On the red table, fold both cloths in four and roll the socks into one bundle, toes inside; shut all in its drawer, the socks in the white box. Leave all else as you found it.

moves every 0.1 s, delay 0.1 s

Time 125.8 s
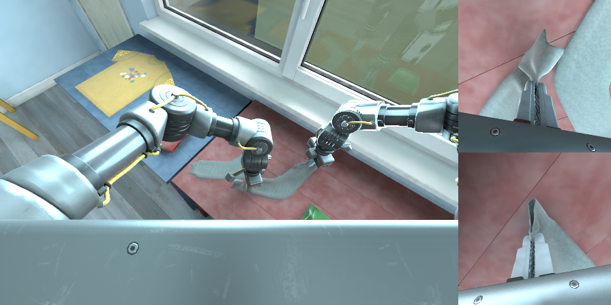C561 R583676339500600500523500403004e623568313 L518676319500600501477499597003e464579325 E500561

R464462516500498500500e479478521 L465463512499498500500e464471519
R458471516500496500500e471484523 L462471509499496500500e462476516
R454482515500494500500 L460481504499494500500e463476513
R451491515500493500500 L458490500500493501500e463483509
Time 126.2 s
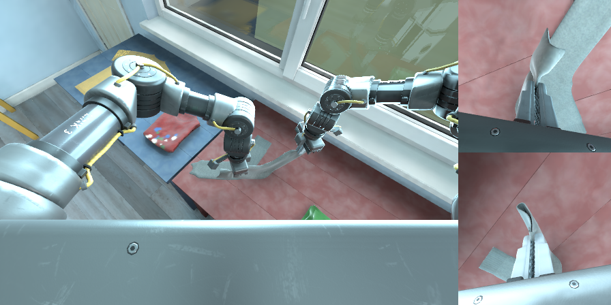C561 R567664345500600500528500404004e613561322 L504663322501600501472500596003e449568332 E500561

R450497515500492500500 L457497498500492501500e461493505
R451505516500492500500 L458505499500492500500e461503501
R455511519501493500500 L462512504500493500500e463506499
R466521521501496500500 L471522512499496500500e471516495
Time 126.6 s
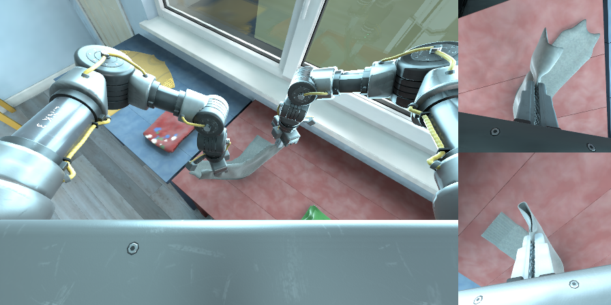C561 R548665352500600500538500407004e594563330 L487665323501600501462499593003e434568333 E500561

R477529524501498500500 L480529519499498500500e479522493
R487533523500499500500 L487532522500499500500
R491532523 L490532522
R493528520 L492528519
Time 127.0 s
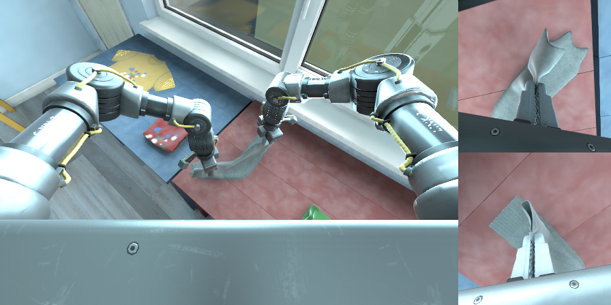C561 R540678361500600499540499408004e578572331 L480678331500600500460500592003e428576330 E500561

R493524517 L492524517
R493523515 L493522516
R494521514 L494520514
R496513509 L497512509
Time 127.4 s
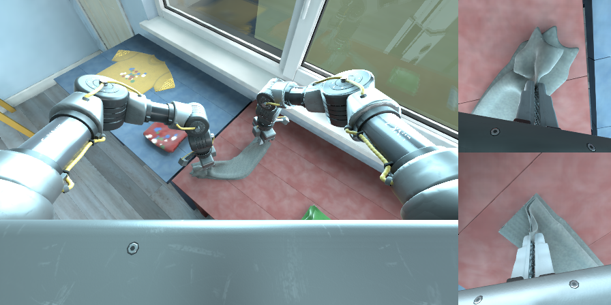C561 R537687368500600499540499408004e566581329 L477687338500600500460500592003e428582328 E500561

L499504503
R501500501
hold
hold
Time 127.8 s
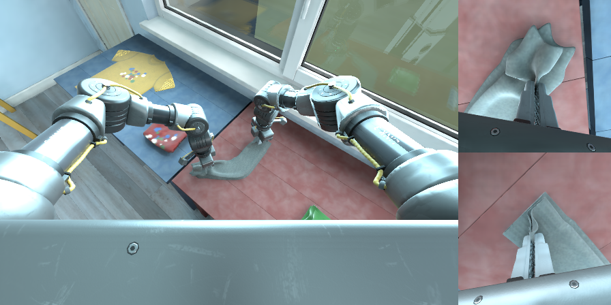C561 R536689369500600500540500408004e564582329 L476688339500600500461500592003e428582328 E500561

hold
R500499500500500500530 L500500500500500500530
L500500500
hold
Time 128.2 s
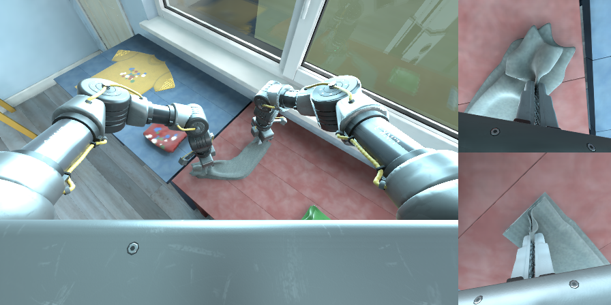C561 R537688369500600500540500408017e565582329 L477688338500600500461500592013e428582328 E500561

hold
hold
hold
R500489500 L500489500
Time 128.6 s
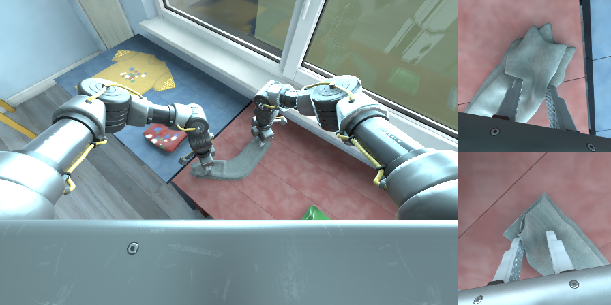C561 R537688369500600500540500408034e565582329 L477688339500600500460500592033e428582328 E500561

R500468500 L500468499e493477508
R500452500 L500452500e490467510
R500446499 L500446500e491462510
R500458499 L500458499e492473506
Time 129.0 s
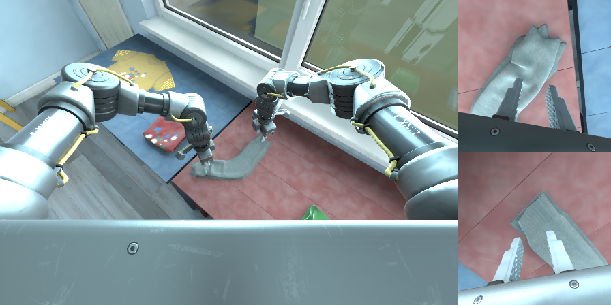C561 R536672369500600500540500408034e573570332 L476672338501600501461500592033e424571331 E500561

R500479500 L500479500e497486503
L499496500
hold
hold
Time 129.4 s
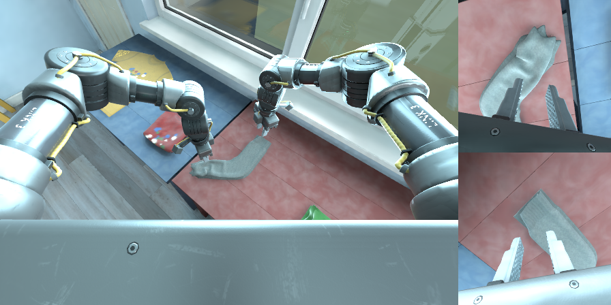C561 R537667369500600500540500408034e575566333 L477666338501600500460500592033e424567332 E500561

R500500499 B500500501
B500500507
B500500519
R498500500 L498500500 B500500533
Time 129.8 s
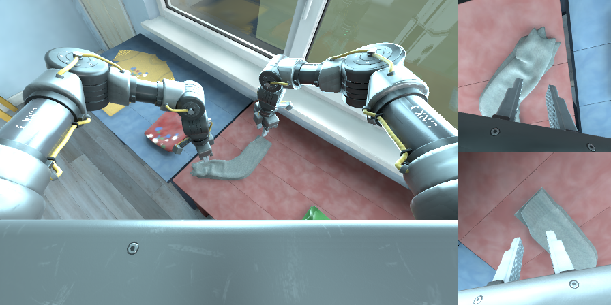C561 R536667369500600500540500408034e574566333 L476666339500600500461500592033e423567332 E500561

B500500545
R497499500 B500500555
B500500563
R499499500 L499499499500499500500 B500500569
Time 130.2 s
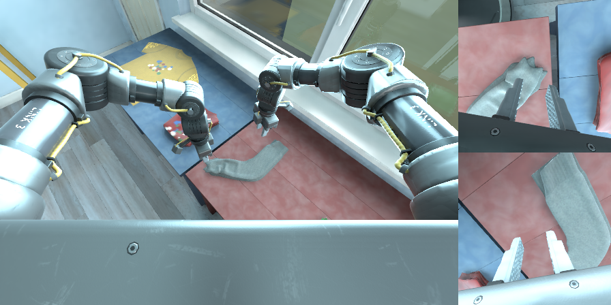C561 R536667369500600500540500408034e574566333 L476667338500600500460500592033e424567332 E500561

B501500573
B501500575
B501500573
B501500570
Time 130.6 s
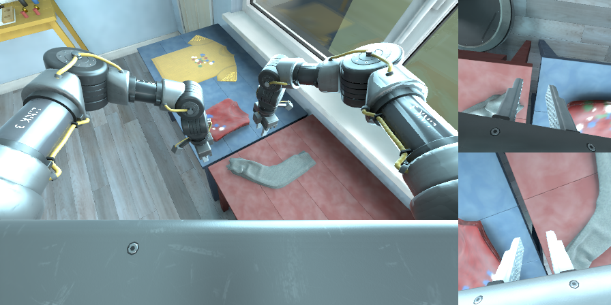C561 R536667369500600500540500408034e577566331 L476666338500600500460500591033e427567334 E500561

B501500563
B501500553
B501500543
R502500499 L502500500 B501500531
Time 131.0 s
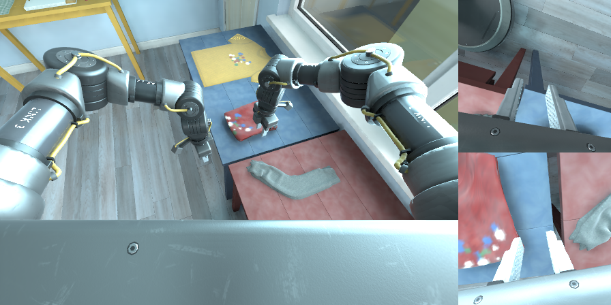C561 R536666369500600500540500408034e574566333 L476666338501600500460500592033e424567332 E500561

B501500518
R502500500 L502500500
hold
R502500500
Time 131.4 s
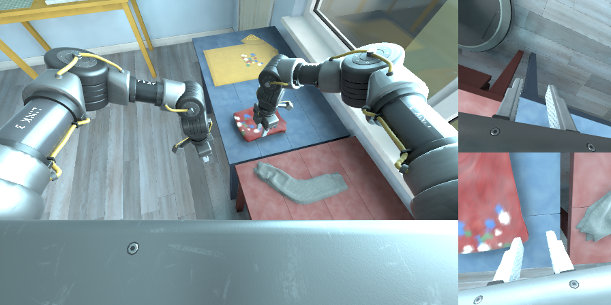C561 R536667369500600500540500408034e574566333 L476666338500600500460500592033e424567332 E500561

hold
hold
hold
L500500500500501500500
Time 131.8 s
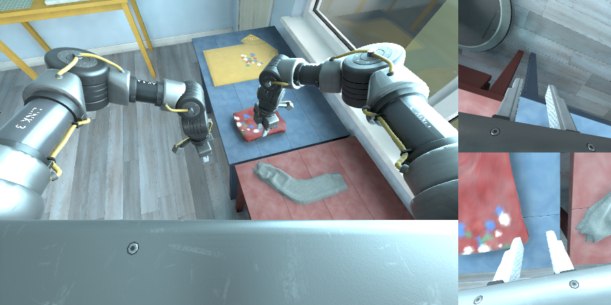C561 R537667369500600500540500408034e575566333 L477666338500600500460500592033e424567332 E500561

hold
hold
hold
R501501486500493500505 L476496491500506500500
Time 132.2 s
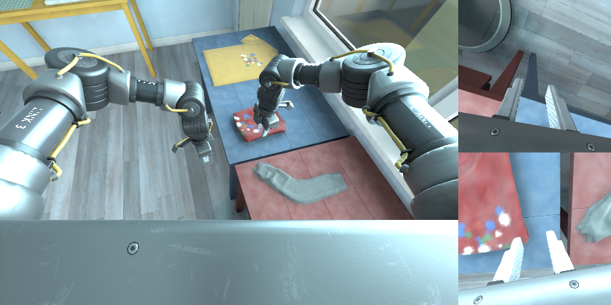C561 R536667369500600500540500409034e574566333 L476666338500600500461500592033e424567332 E500561

R501502472500486500509 L451493482500511500500
R502502465500483500500 L437491477500514500500
R500502465500482500505 L439491477500514500500e442487483
R502503465500482500500 L440491478500514500500e443485479
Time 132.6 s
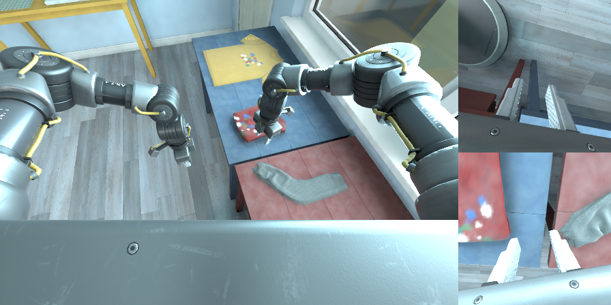C561 R537668357500600500559500419048e583565332 L455663331500600501478499597033e402563327 E500561

R503504466500483500505 L441491478499514500500e444486474
R503503466499483500500 L441491478499514500500e445486469
R502502468499484500500 L445492479500513500500
R501501479500490500500 L464495486
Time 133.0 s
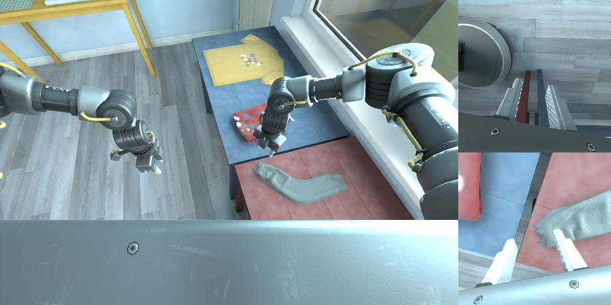C561 R538669343500600500577500436053e587565331 L430660321501600500497500600033e378558314 E500561

R500501491500496500500 L486498494500503501500
hold
L502500502
hold
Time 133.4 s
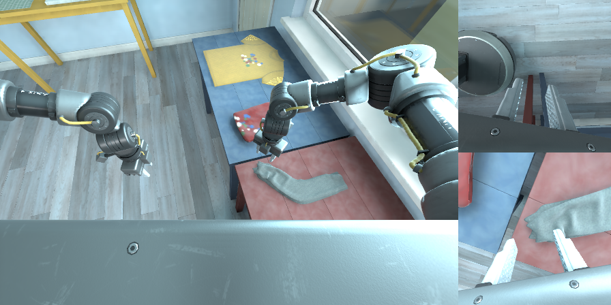C561 R538669340500600500579500439053e587565331 L426659320500600500500500600033e375557312 E500561

hold
hold
R499499500 L498500500
hold
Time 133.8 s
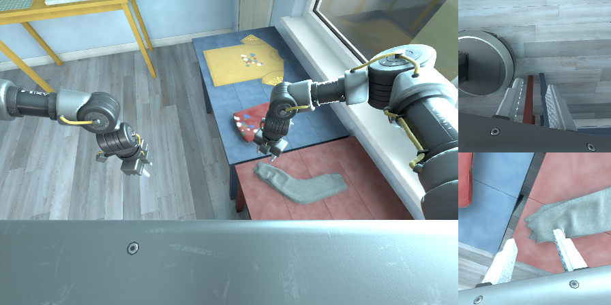C561 R538669341500600500579500439053e588565331 L427659320500600500500500600033e376557312 E500561

hold
hold
hold
R498518494498500498500
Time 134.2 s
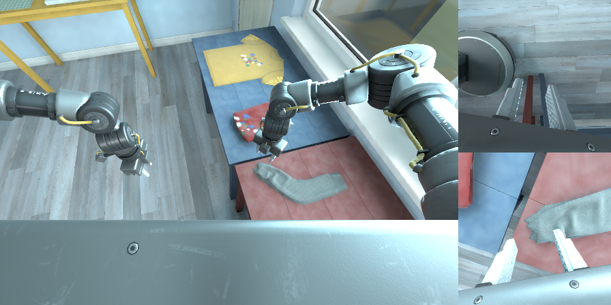C561 R538669341500600500579500439053e587565331 L426659320500600500500500600033e376557312 E500561

R497537489497500497500
R496547487496499496500
R497543490497499496500e477528495
R498533493
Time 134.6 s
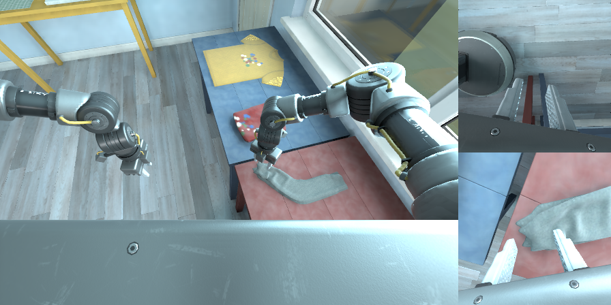C561 R537686336505600495579493440053e579577329 L426659320500600500500500600033e376557312 E500561

R499521496
R500511499
R501504499500500500490
R501503500500500500490
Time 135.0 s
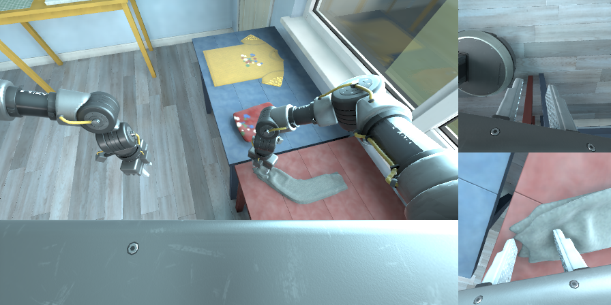C561 R537691336506600495579493440053e577581329 L426659320500600500500500600033e376557312 E500561

R501503500500500500490
R501502499499500500490
R501502499499500499490
R501502499499500499490
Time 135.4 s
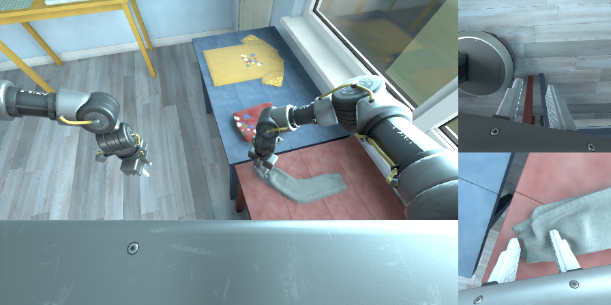C561 R536691336506600495579492440039e577581329 L426659320500600500500500600033e376557312 E500561

R501502499500500500490
R501502500500500500490
R501502500500500500490
R501502500500500500490
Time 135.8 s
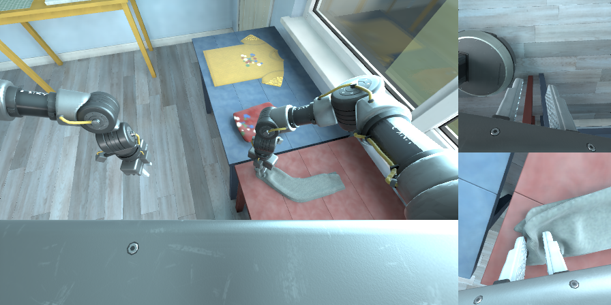C561 R537691336506600495580492440024e577581329 L426659320500600500500500600033e376557312 E500561

R501502500500501500490
R500502500500501500492
R500502500500500501493
hold
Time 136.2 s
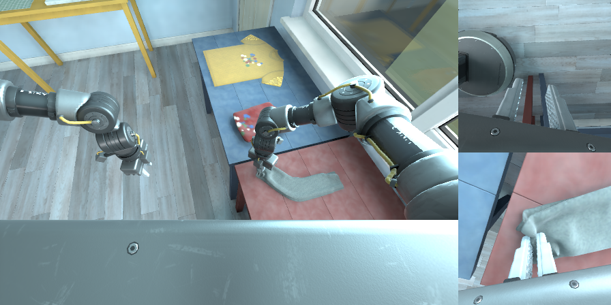C561 R537691336507600495579492439009e577581329 L426659320500600500500500600033e376557312 E500561

hold
R500502500500500500500
hold
hold
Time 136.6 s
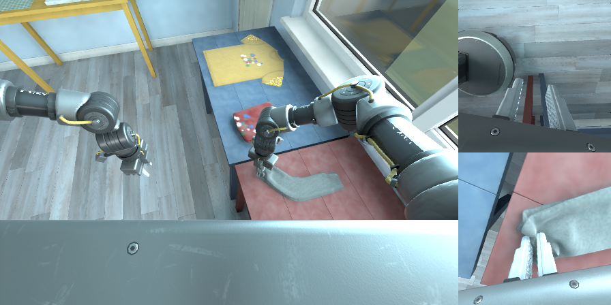C561 R537691336506600495579492440009e577581329 L426659320500600500500500600033e376557312 E500561

hold
hold
hold
hold
L500500500
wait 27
R500501500501500502500
R503491499506500509500
R506479496513500517500
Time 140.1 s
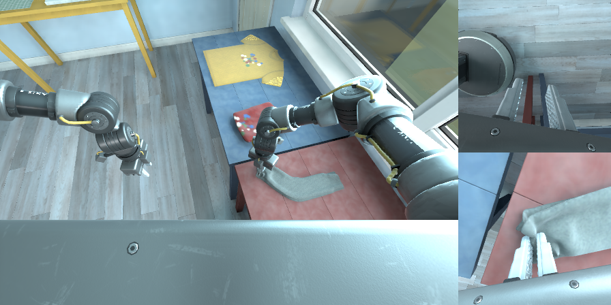C561 R537690335502600498580497440008e582580328 L426659320500600500500500600033e376557312 E500561

R510473494516500521500
R512475490517500523500
R515480488517500523500
R518485486517500523500e576510447
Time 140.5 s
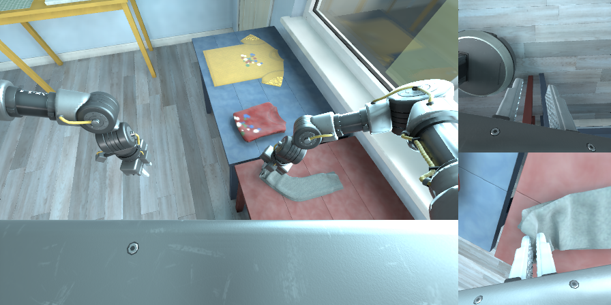C561 R541680332472594521575535443007e613579317 L426659320500600500500500600033e375557312 E500561

R520489486517500522500
R523492485517501523500
R527496483517501522500
R530502481517501521524
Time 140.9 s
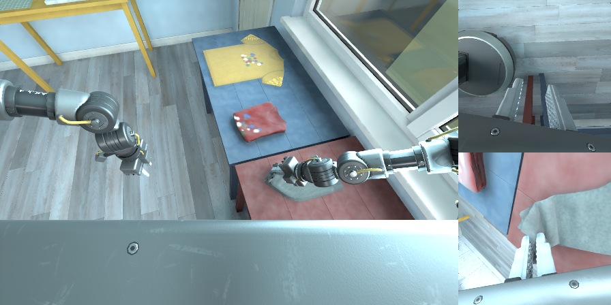C561 R550677325446574540559567454007e637585292 L426659320500600500500500600033e375557312 E500561

R531511480512500514500
R529516480506500506500
R524505483
R521490485500500499500e517487478
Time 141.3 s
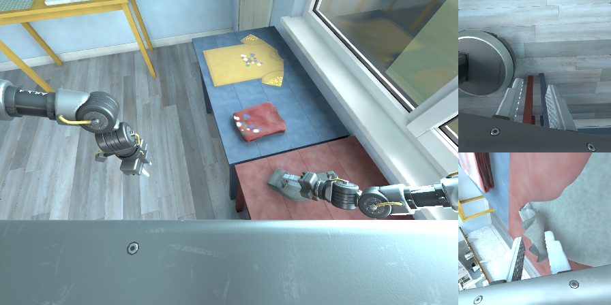C561 R562681317438563547550578462031e643588278 L426659320500600500500500600033e375557312 E500561

R515478489495500494500
R509474492489500487503
R499476499484500481500
R492480506480500476511
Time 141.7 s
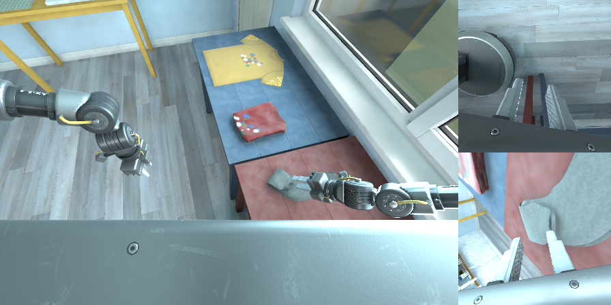C561 R566672314449577538561563452034e648577279 L426659320500600500500500600033e375557312 E500561

R486487515480499474500
R484493523480499473513
R482498528480499472500e409472601
R481499531480500471500
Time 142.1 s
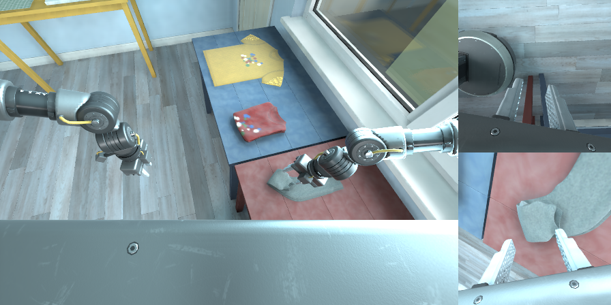C561 R558669323485598509579517441058e626568312 L426659320500600500500500600033e375557312 E500561

R486498522486501478500
R493498510493501489500
R500499501
hold
